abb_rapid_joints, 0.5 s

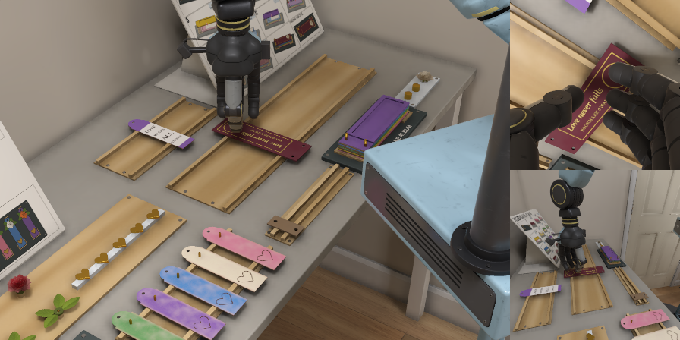R joints -49 42 -31 114 37 35 20, 601 242 60, -1 -1 -100, 89 -46 -1, 23, tips 0 -24 176, 30 23 178, 0 23 178, -30 22 178. Torso joints 516. Camera -551 719 853, 73 -33 -60, -41 -91 -1
MoveAbsJ [-48.8,42.1,-31.2,113.9,37.1,35.1,20.1], vmax, fine, tool0;
g_MoveTo 23.5;
Set_thumb [0.0,-24.2,176.2];
Set_index [30.3,22.5,177.9];
Set_middle [0.0,22.6,177.9];
Set_ring [-30.3,21.6,178.0];
Set_torso [516.3];

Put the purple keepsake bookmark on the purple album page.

MoveAbsJ [-57.5,51.2,-38.1,99.8,43.1,44.8,53.3], vmax, fine, tool0;
g_MoveTo 22.1;
Set_thumb [0.0,-23.3,175.7];
Set_index [30.3,22.3,178.0];
Set_middle [0.0,22.4,177.9];
Set_ring [-30.3,21.8,178.1];
Set_torso [515.1];
